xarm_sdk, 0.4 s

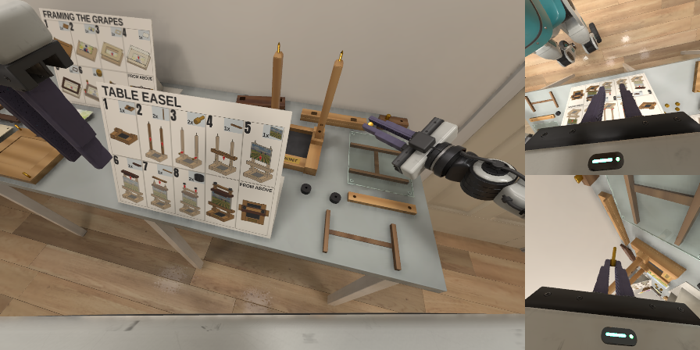R 587 -291 133, 85 48 -23, -51 62 -59, 13. L 339 239 298, 0 0 -100, 30 95 0, 34. Base. Head 0 54. Camera 143 0 515, 59 0 -81, 0 -100 0
right.set_servo_cartesian([586.9, -291.3, 133.3, -110.8, 50.6, -77.1])
right.set_gripper_position(83)
left.set_servo_cartesian([339.4, 238.7, 297.9, -179.8, 0.1, 162.7])
left.set_gripper_position(228)
base.move(0.0, 0.0, 0.0)
head.move(-0.3, 53.9)

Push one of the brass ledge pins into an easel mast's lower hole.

right.set_servo_cartesian([560.4, -243.9, 137.3, -105.9, 37.7, -62.5])
right.set_gripper_position(0)
left.set_servo_cartesian([339.5, 238.8, 297.9, -179.8, 0.1, 162.7])
